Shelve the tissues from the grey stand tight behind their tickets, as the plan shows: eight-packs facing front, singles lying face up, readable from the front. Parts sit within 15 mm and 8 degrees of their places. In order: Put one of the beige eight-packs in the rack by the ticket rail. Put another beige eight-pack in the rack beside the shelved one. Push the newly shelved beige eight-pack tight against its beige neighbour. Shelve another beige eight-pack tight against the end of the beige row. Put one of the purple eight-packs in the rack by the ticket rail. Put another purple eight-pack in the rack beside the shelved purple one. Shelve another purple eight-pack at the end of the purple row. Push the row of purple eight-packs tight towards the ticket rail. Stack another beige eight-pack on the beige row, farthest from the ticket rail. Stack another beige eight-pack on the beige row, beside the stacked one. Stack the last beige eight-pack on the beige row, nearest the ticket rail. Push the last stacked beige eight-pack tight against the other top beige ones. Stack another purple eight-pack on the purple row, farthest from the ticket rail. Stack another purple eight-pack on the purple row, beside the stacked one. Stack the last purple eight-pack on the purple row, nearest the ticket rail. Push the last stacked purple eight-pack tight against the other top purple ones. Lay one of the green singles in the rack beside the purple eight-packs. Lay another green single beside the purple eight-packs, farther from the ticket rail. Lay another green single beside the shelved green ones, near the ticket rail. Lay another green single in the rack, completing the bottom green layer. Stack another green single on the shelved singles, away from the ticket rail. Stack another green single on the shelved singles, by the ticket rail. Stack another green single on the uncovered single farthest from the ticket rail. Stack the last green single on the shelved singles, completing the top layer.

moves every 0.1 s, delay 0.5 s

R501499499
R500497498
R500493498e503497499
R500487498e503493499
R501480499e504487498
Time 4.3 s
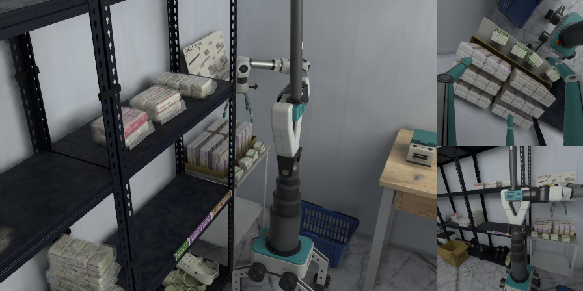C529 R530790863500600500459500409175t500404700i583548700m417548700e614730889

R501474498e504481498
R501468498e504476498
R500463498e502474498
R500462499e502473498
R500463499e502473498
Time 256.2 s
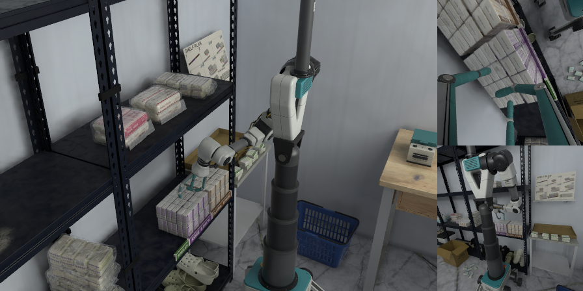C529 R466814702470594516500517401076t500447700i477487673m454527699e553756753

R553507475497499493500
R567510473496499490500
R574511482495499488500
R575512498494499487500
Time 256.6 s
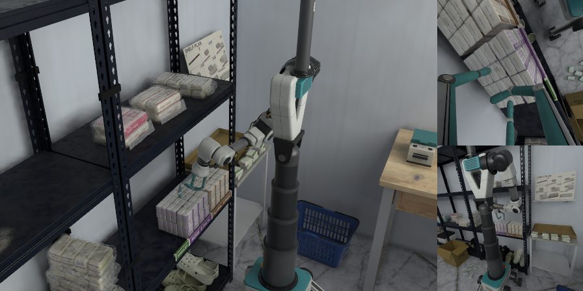C529 R466814702470594516500517401081t500447700i470483660m454527699e553756753

R569511522494499487500
R562510544493499487500
R553510561494498487500
R546509572494498488500
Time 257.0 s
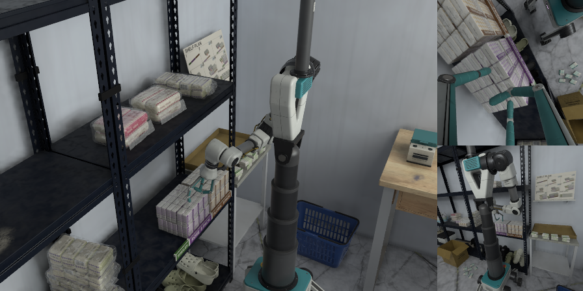C529 R479816696475596513502514401082t500447700i469482657m454527699e559759751

R543508576496498490500
R541507578497498494500
R541507578499498496500
R541507576
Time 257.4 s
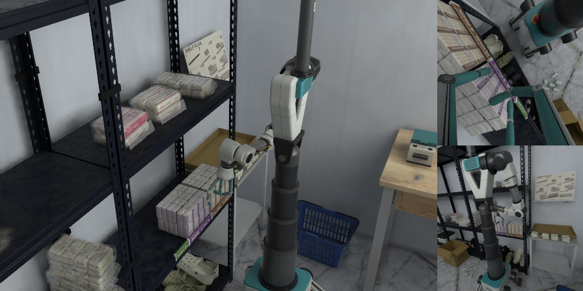C529 R502820699488599506504507400082t500447700i469482657m454527699e574761759

R536506567500498499500
R529504554
R518502534
R509501518
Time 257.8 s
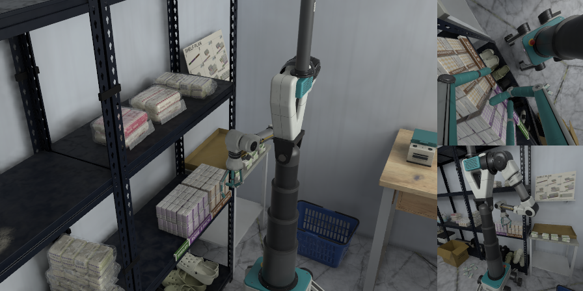C529 R517823722499600500507500400082t500447700i469482657m454527699e589754778

hold
hold
R501499499
hold
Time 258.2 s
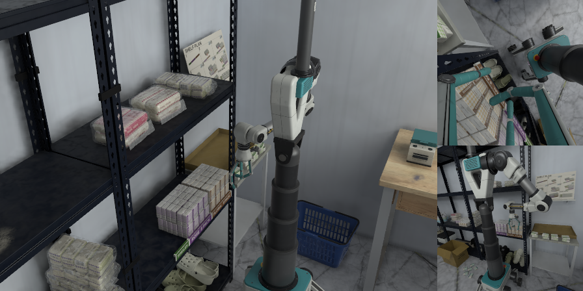C529 R529826744500600500509500400082t500447700i469482657m454527699e604741793

hold
B500492500
B501477500
B502462500
